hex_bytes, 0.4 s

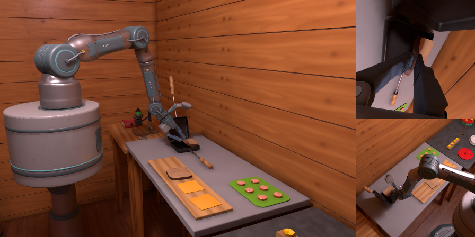R 24 505 1544, 59 78 20, 71 -62 33, 7. Base. Camera 568, 0 24 97, 100 0 0

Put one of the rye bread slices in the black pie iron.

80870189A9E387A83AE8C800800800
